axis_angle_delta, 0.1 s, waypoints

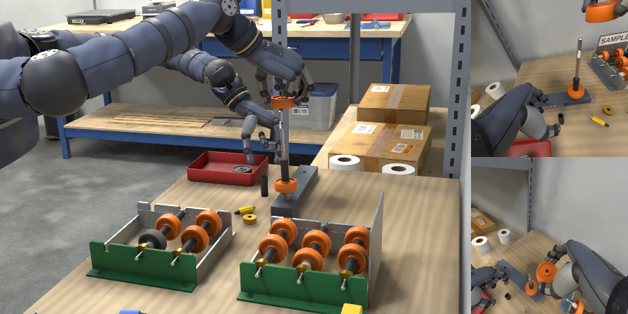R 680 41 249, -2 40 -92, 100 7 1, 42, tips 14 16 125, 24 72 126, 6 73 125, -10 42 56, -22 41 51. L 620 161 81, 4 -45 -89, -100 -7 -1, 27, tips 15 -18 125, 15 -76 126, 6 -44 74, -10 -40 66, -21 -39 60. Base. Camera 805 -1070 523, -19 92 -33, 98 18 -4

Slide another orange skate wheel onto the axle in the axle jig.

right position: -0.9 3.3 -0.6; rotation: -0.66 -0.75 -0.10 2.7; gripper: 2.7; thumb: 0.1 1.2 -0.1; index: -0.1 -0.6 -0.1; middle: 0.0 -0.6 -0.2; ring: 0.0 0.0 0.0; little: 0.0 0.0 0.0
left position: 0.0 0.1 0.0; rotation: 0.06 0.56 0.82 0.6; thumb: 0.0 0.0 0.0; index: 0.0 0.0 0.0; middle: 0.0 0.0 0.0; ring: 0.0 0.0 0.0; little: 0.0 0.0 0.0
base: 0.0 0.0 0.0
